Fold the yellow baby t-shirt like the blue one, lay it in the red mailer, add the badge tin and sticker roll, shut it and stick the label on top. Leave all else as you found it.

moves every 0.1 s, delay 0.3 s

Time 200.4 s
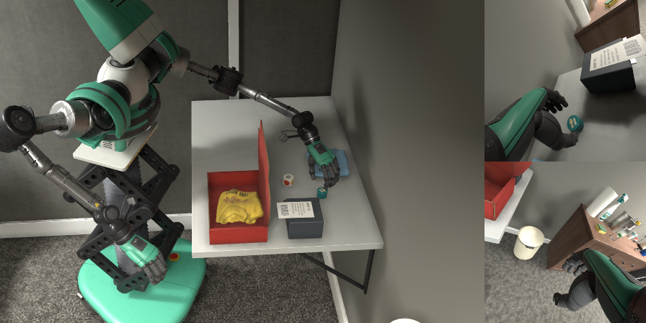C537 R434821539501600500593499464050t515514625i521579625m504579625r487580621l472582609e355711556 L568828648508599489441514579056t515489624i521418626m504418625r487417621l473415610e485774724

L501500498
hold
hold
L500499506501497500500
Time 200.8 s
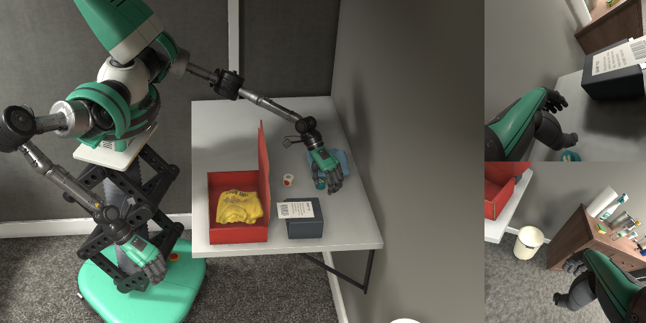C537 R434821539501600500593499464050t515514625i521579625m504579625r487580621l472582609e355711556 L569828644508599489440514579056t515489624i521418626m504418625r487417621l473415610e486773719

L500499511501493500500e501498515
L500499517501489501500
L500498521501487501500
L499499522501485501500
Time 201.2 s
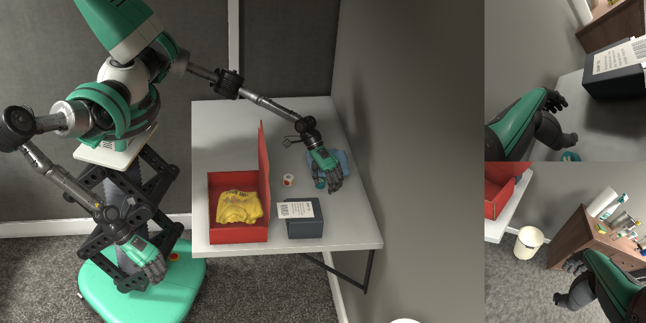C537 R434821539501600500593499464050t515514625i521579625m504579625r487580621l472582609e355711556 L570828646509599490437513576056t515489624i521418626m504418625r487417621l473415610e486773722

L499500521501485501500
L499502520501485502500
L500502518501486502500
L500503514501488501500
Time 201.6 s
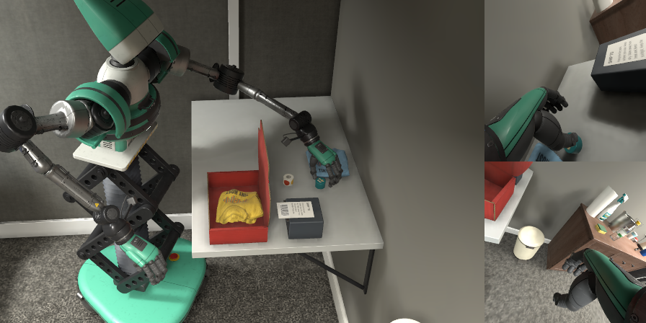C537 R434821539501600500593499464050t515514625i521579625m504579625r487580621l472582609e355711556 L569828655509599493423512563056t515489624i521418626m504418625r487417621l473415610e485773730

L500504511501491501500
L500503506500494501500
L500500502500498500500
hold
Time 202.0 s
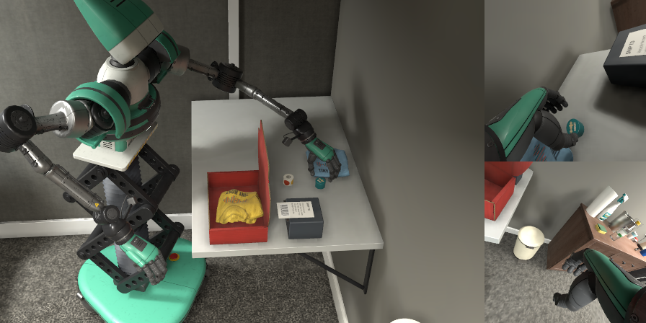C537 R434821539501600500593499464050t515514625i521579625m504579625r487580621l472582609e355711556 L569829661509600496414510550056t515489624i521418626m504418625r487417621l473415610e484774734

hold
L500503500
L500507500500500501500
L499511500
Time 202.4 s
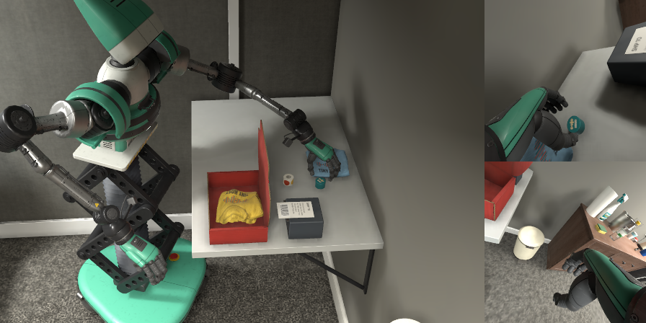C537 R434821539501600500593499464050t515514625i521579625m504579625r487580621l472582609e355711556 L569829662509600496412509547056t515489624i521418626m504418625r487417621l473415610e483774734

L499512500500500501500
L500514501
L500513500500500501500
L500511500
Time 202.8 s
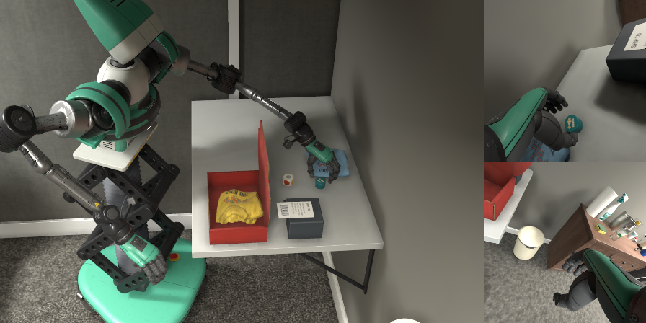C537 R434821539501600500593499464050t515514625i521579625m504579625r487580621l472582609e355711556 L569833662507600496412508547056t515489624i521418626m504418625r487417621l473415610e483775733

L500508500501500501500
L500505501
L500501500500500500500
hold
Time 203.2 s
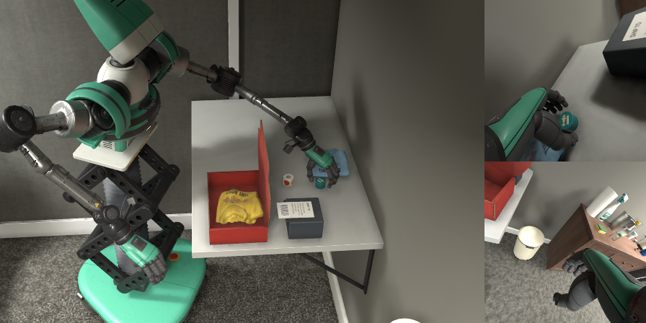C537 R434821539501600500593499464050t515514625i521579625m504579625r487580621l472582609e355711556 L569838662506600496412507547056t515489624i521418626m504418625r487417621l473415610e483777731

hold
Lt500496500i500503500m500503500r500503500l500502500
Lt500494500i500505500m500505500r500505500l500504500
Lt500494500i500505500r500505500
Lt500496500i500505500m500505500r500505500l500503500
Lt500496500i500505500m500505500r500505500l500503500
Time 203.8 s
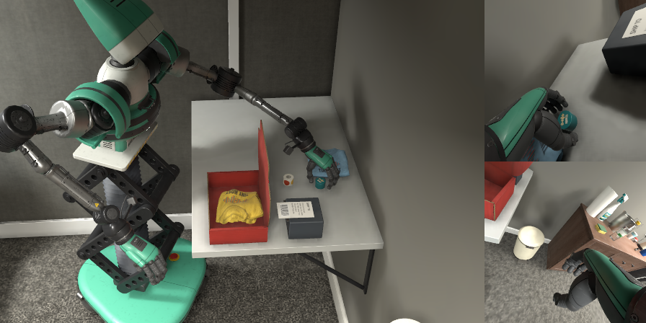C537 R434821539501600500593499464050t515514625i521579625m504579625r487580621l472582609e355711556 L569838662506600497412507547054t515488624i521419626m504418625r487418621l473416610e483777731

Lt500496500i500506500m500505500r500505500l500503500
Lt500496500i500506500m500505500r500505500l500503500
Lt500496500i500506500m500505500r500505500l500503500
Lt500496500i500506500m500505500r500505500l500503500
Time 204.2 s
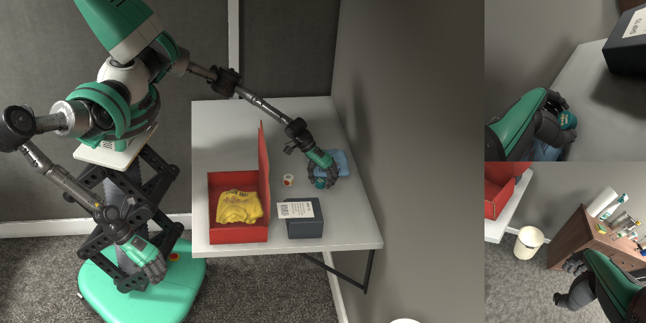C537 R434821539501600500593499464050t515514625i521579625m504579625r487580621l472582609e355711556 L569838662506600497412507547041t515481624i521425626m504425625r487425622l473420610e483777731

Lt500501500i500501500m500505500r500505500l500504500
Lt500496499i500503499m501500500r500506500l500506500
Lt501488497i500506498m500500499l500510500
Lt501482496i499508498m500502499
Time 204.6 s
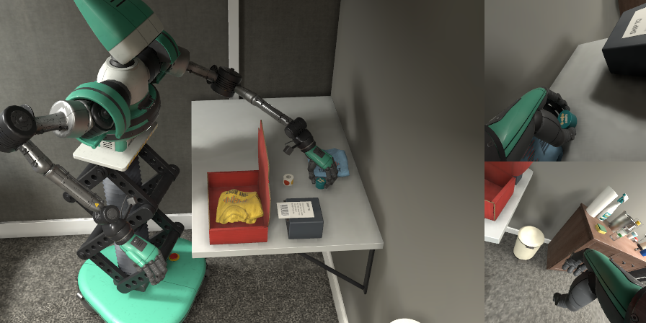C537 R434821539501600500593499464050t515514625i521579625m504579625r487580621l472582609e355711556 L569838662506600497412507547032t515478625i521431626m504431625r487431622l472424610e483777731

Lt501484497
Lt501486497i499509498m500505499
Li500510497
hold
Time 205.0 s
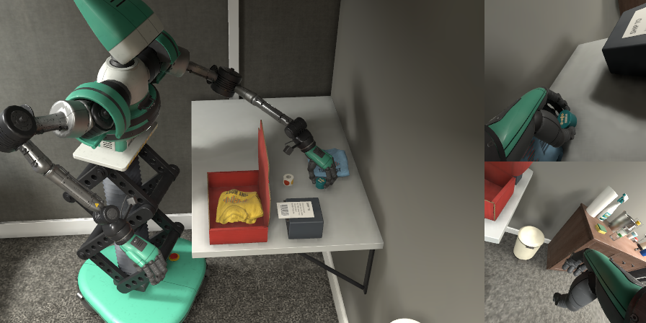C537 R434821539501600500593499464050t515514625i521579625m504579625r487580621l472582609e355711556 L569838662506600497412507547030t515477624i521432626m504431625r487437622l472434610e483777731

hold
L500495500t501485497i499510498
L500490501m501505498
L500484501500501500500t501484496
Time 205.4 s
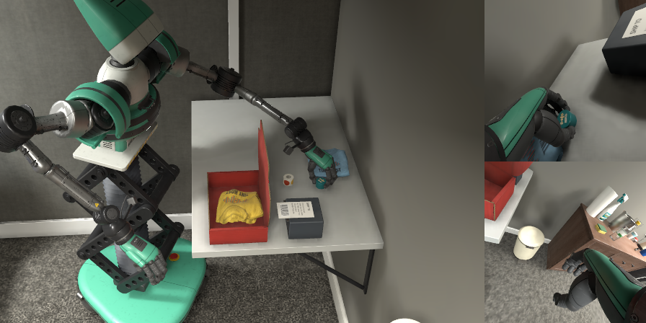C537 R434821539501600500593499464050t515514625i521579625m504579625r487580621l472582609e355711556 L569838662506600497412507547030t515476624i521432625m503431625r487437622l472435610e483777731

L499481502
L497479502500502500500e502491510
L496481505500502500500e501491513
L494483509500505500500
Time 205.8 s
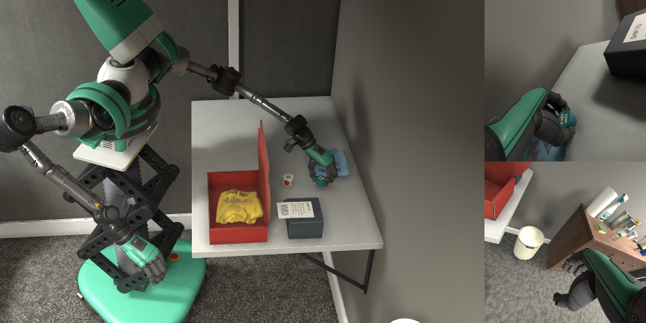C537 R434821539501600500593499464050t515514625i521579625m504579625r487580621l472582609e355711556 L569835662506600497412507547030t515476624i521432626m504431625r487437622l472435610e483776732

L491485513500507500500
L486486520500509500500
L480486528499510500500
L474487536499512500500
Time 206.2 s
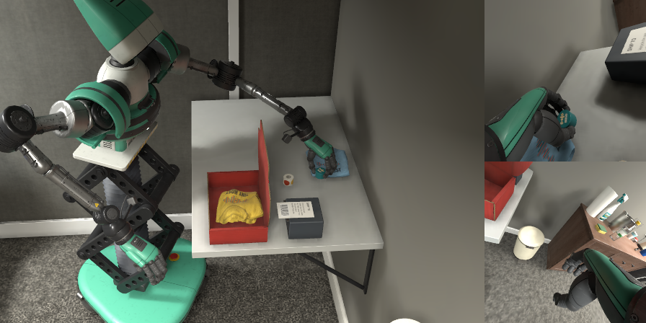C537 R434821539501600500593499464050t515514625i521579625m504579625r487580621l472582609e355711556 L567826665506600496415507552030t515476624i521432626m504431625r487437622l472435610e483772740

L469488541499512500500
L466489542500512500500
L464491541500512501500
L463493537500512501500
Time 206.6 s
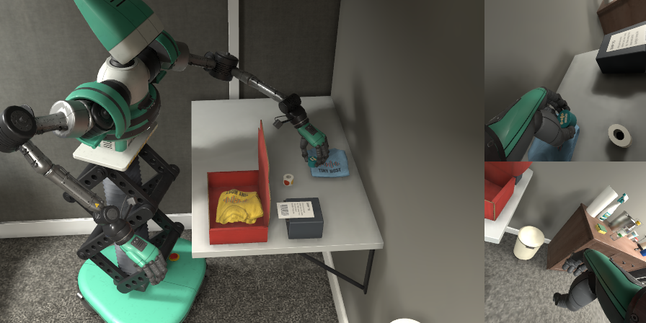C537 R434821539501600500593499464050t515514625i521579625m504579625r487580621l472582609e355711556 L560822675507600495422508562030t515476624i521432626m504431625r487437622l472435610e479770752

L464495533499511501500
L462497529499508501500
L460498526500505501500
L457498524501504501500
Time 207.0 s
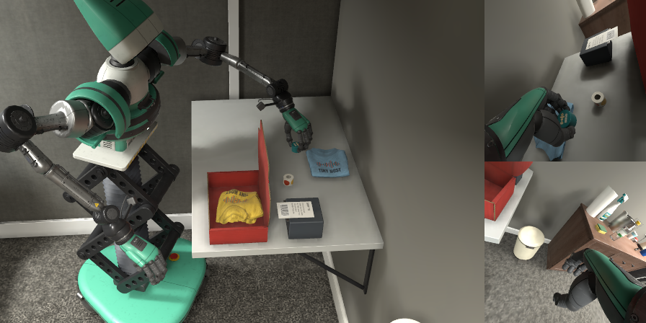C537 R434821539501600500593499464050t515514625i521579625m504579625r487580621l472582609e355711556 L546818691506600494434509574030t515476624i521432626m504431625r487437622l472435610e467764770

L455498521501504502500
L454498515500503502500
L455499508500503501500
L455498498500503501500
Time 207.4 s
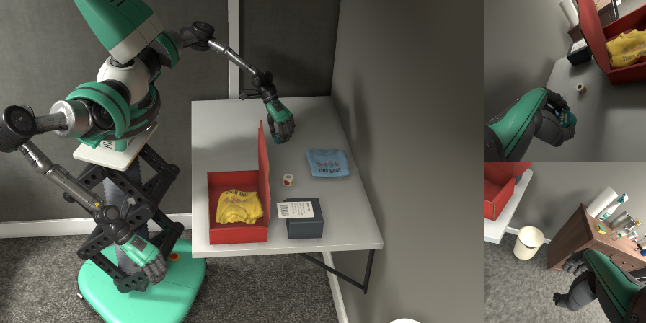C537 R434821539501600500593499464050t515514625i521579625m504579625r487580621l472582609e355711556 L527816702506600494441508580030t515476624i521432626m504431625r487437622l472435610e452751785

L456498488500503501500
L458497479500502501500
L461497472500502501500
L467497468500500501500
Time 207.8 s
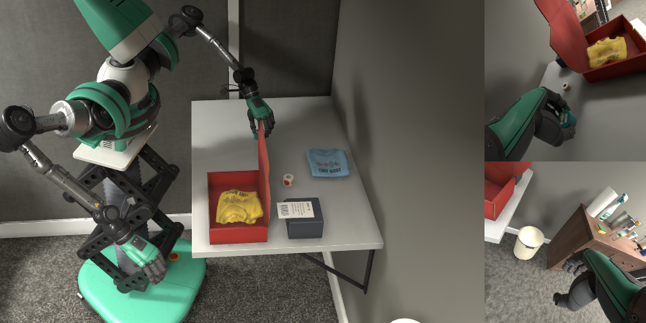C537 R434821539501600500593499464050t515514625i521579625m504579625r487580621l472582609e355711556 L511816705505600494444507583030t515476624i521432626m504431625r487437622l472435610e445742788

L475498466500497501500t502484496i499511497m500506498
L482497461500493501500
L488497456500491500500e530542481
L491497452500490500500
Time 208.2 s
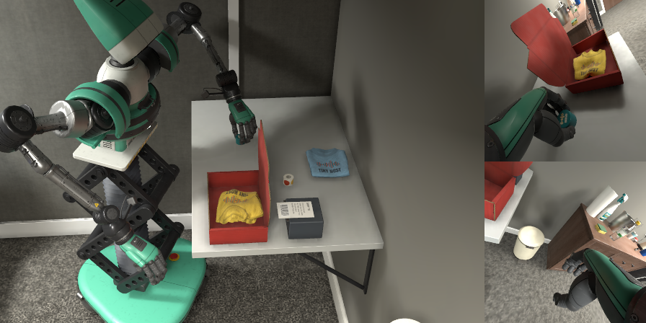C537 R434821539501600500593499464050t515514625i521579625m504579625r487580621l472582609e355711556 L495815694504600494446507584030t515476624i521432626m504431625r487437622l472435610e444741789

L494497451500489499500
L497497451500488500500
L501498453500487500500
L504499454500486500500
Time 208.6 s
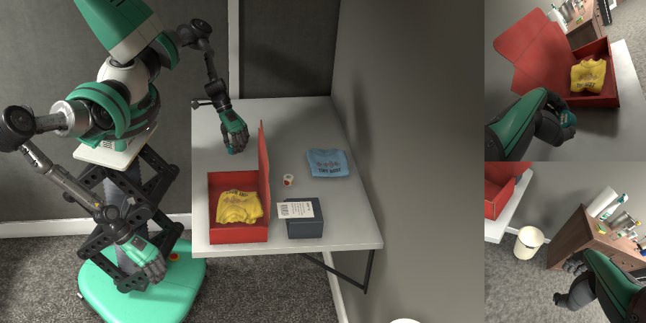C537 R434821539501600500593499464050t515514625i521579625m504579625r487580621l472582609e355711556 L489814674504600495435506576030t515476624i521432626m503431625r487437622l472435610e459763777

L505500454500485499500e524534438
L505500453500484499500e521527435
L505499453500484499500e516521434
L504499453500485500500
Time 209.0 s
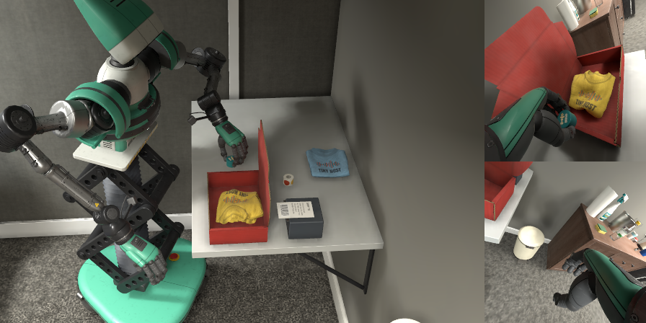C537 R434821539501600500593499464050t515514625i521579625m504579625r487580621l472582609e355711556 L490814658504600495424506564030t515476624i521432626m503431625r487437622l472435610e468777761

L505499454500486500500
L506501457500487499500
L508502461500488499500
L510503465500489499500
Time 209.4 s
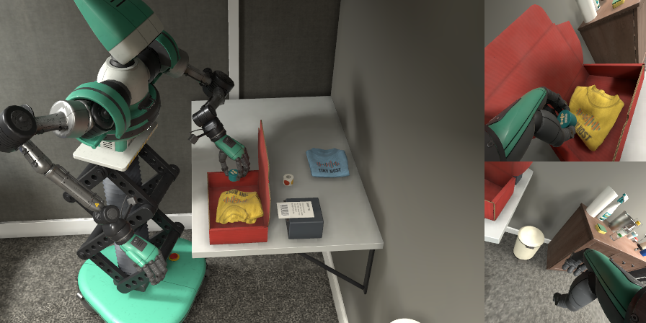C537 R434821539501600500593499464050t515514625i521579625m504579625r487580621l472582609e355711556 L492814639506600497411507545030t515476624i521432626m503431625r487437622l472435610e475787735

L511503468500491500500
L510504472500492500500e498494468
L510504476499493499500
L510504480499494499500
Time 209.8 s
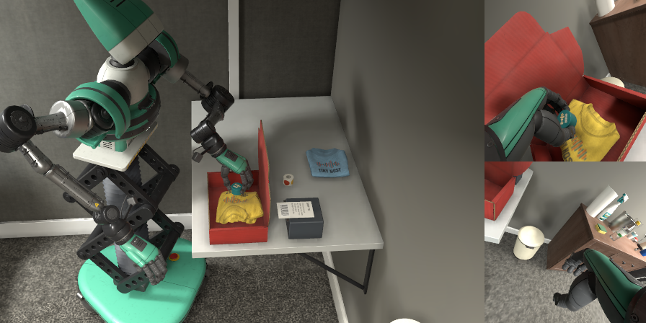C537 R434821539501600500593499464050t515514625i521579625m504579625r487580621l472582609e355711556 L496814622506600498405507529030t515476624i521432626m503431625r487437622l472435610e475789713

L508504483500495500500
L507502486500496500500
L505501489500497500500
hold
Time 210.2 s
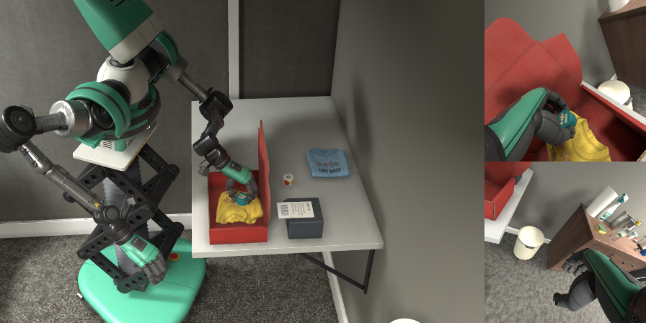C537 R434821539501600500593499464050t515514625i521579625m504579625r487580621l472582609e355711556 L500817611506600499402507518030t515476624i521432626m503431625r487437622l472435610e474786699

L501500498499499499500
hold
hold
L502506496
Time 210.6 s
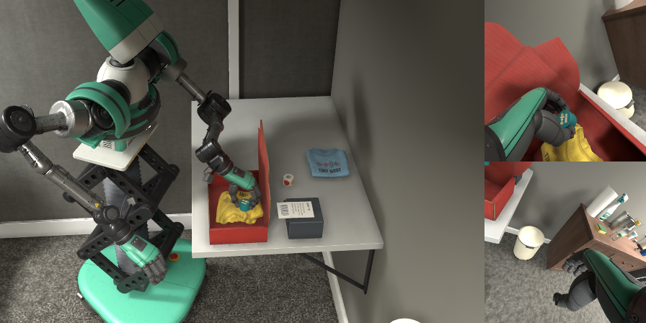C537 R434821539501600500593499464050t515514625i521579625m504579625r487580621l472582609e355711556 L502817607506600499401506515030t515476624i521432626m503431625r487437622l472435610e473785696

L503512492e502495494
L504519491t500484496e504492493
L504522492500500500500e505491494
L503525495e504493496
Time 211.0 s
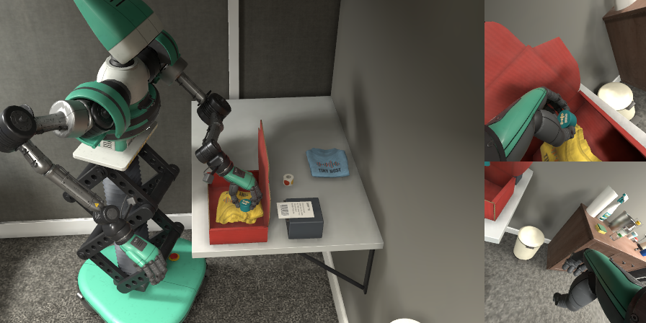C537 R434821539501600500593499464050t515514625i521579625m504579625r487580621l472582609e355711556 L503818607507600499401507514030t515476624i521432626m503431625r487437622l472435610e473786696

L502526497e503494497
L502523499e504494498
L501519500e504494499
L500511501e503496499
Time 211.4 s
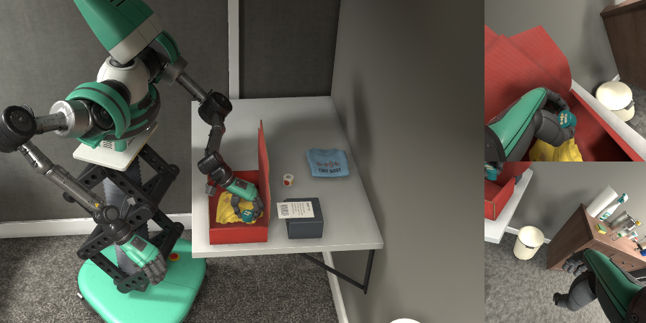C537 R434821539501600500593499464050t515514625i521579625m504579625r487580621l472582609e355711556 L504827603507600499401507514030t515476624i521432626m503431625r487437622l472435610e474782693

hold
hold
hold
hold
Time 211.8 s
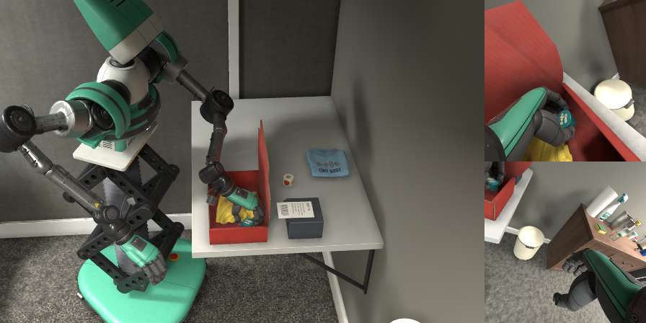C537 R434821539501600500593499464050t515514625i521579625m504579625r487580621l472582609e355711556 L505835603507600499401507514030t515476624i521432626m503431625r487437622l472435610e476780693

hold
L500501500
L500502500
L500503500
L500504500
L500505500t502482496i500512497m501506499r500502500l500501500
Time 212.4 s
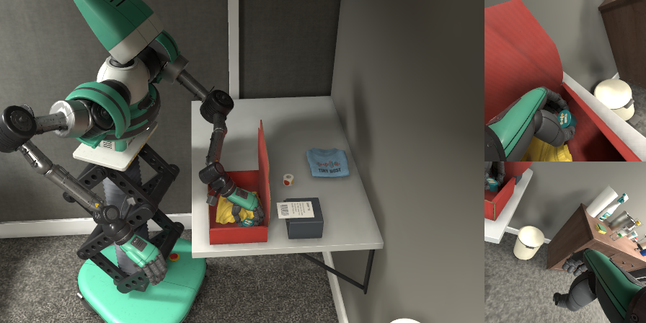C537 R434821539501600500593499464050t515514625i521579625m504579625r487580621l472582609e355711556 L505835603507600499401507514030t515476624i521432626m503431625r487437622l472435610e476780693

L500505500
L500504500
L500503500
hold
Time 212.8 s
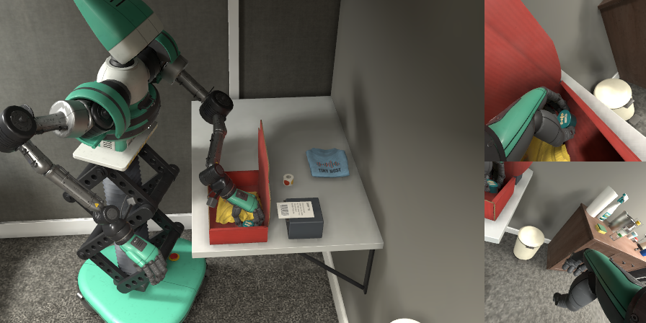C537 R434821539501600500593499464050t515514625i521579625m504579625r487580621l472582609e355711556 L505837603507600499401507514029t515476624i522432626m504431626r487439622l472436610e475781693

hold
L500500501501500501500l500501500
Lt501488497i499507498m500503499r500496500l500497500
L500500500500500500500t500499499i499498499m500497499r500489500l500490500
Lt500506500i499492500m500493500r500486500l500488500
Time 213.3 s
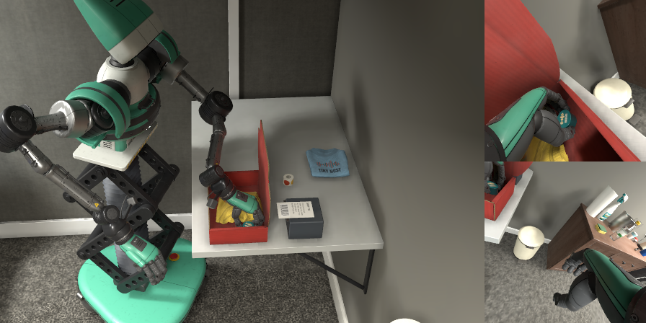C537 R434821539501600500593499464050t515514625i521579625m504579625r487580621l472582609e355711556 L505838603507600499401507514029t515476624i522432626m504431626r487439621l472436610e475781692

Lt500508500i499492500m500493500r500489500l500489500
Li500493500m500494500r500494500l500493500
Lt500503500i500498500m500496500
hold
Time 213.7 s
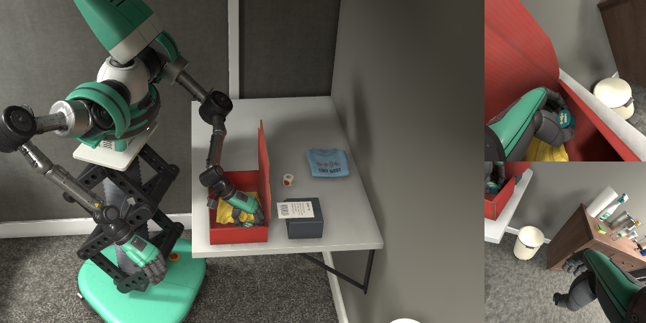C537 R434821539501600500593499464050t515514625i521579625m504579625r487580621l472582609e355711556 L505838603507600499401507514038t515479624i521427625m504426625r487427622l472426610e475781692

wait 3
Lm501500500
Lm500501500
hold
hold
L500496500m500501500
L500491500
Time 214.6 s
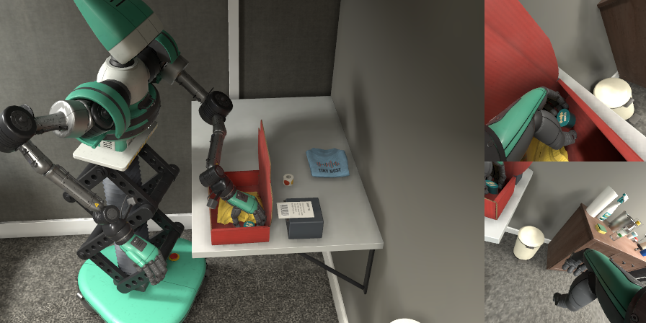C537 R434821539501600500593499464050t515514625i521579625m504579625r487580621l472582609e355711556 L505838603507600499401507514046t515484624i521423625m504422625r487423622l472421610e475781692

L500487500
L500484501
L499480501e508489501
L499477502e510487502
L495474505500502500500e510489506
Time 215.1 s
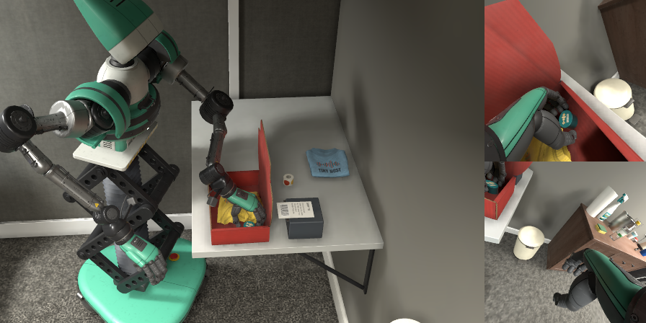C537 R434821539501600500593499464050t515514625i521579625m504579625r487580621l472582609e355711556 L505835603507600499401507514046t515484624i521423625m504423625r487423622l472421610e475780693

L492472510
L490473516500504500500
L489479521500505500500
L487486528500507500500
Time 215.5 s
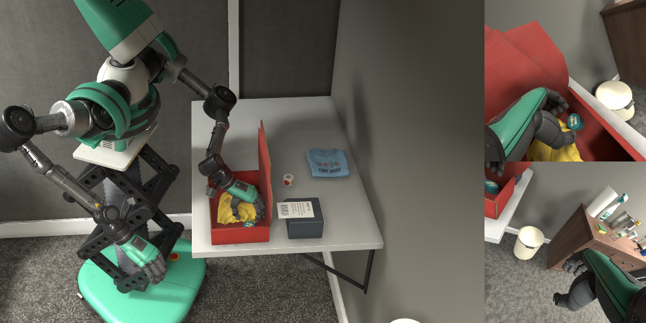C537 R434821539501600500593499464050t515514625i521579625m504579625r487580621l472582609e355711556 L504826604507600499401507515046t515484624i521423625m504423625r487423622l472421610e479776694

L486490535501509501500
L485493541501511501500e509497546
L486494544500511501500e507495551
L489496545500512501500
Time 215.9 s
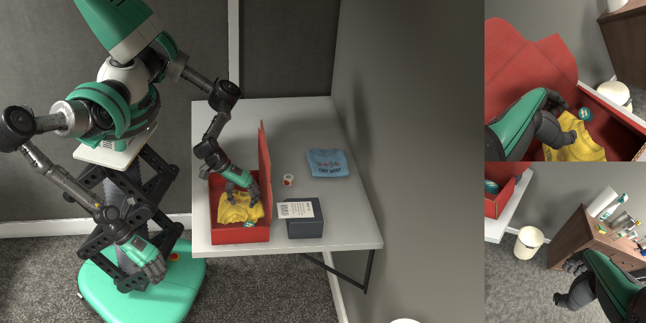C537 R434821539501600500593499464050t515514625i521579625m504579625r487580621l472582609e355711556 L499817612507600498403508522046t515484624i521423625m504423625r487423622l472421610e483775704

L492499545501512501500
L494500544501513500500
L495500543500514500500
L495500543500515501500e487483559
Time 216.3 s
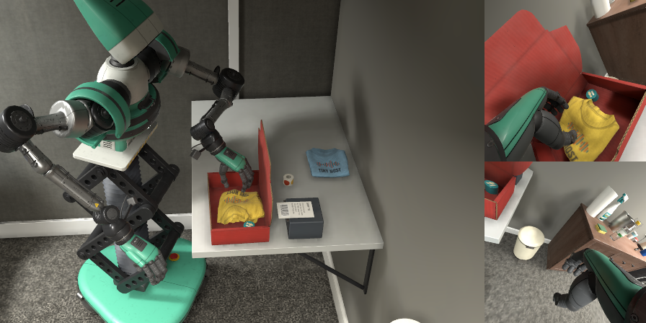C537 R434821539501600500593499464050t515514625i521579625m504579625r487580621l472582609e355711556 L494815629507600497407507537046t515484624i521423625m504423625r487423622l472421610e485774724

L495500544500515501500e482479559
L495500543500515501500e477477557
L495500543500514501500e471475555
L497500543500513500500
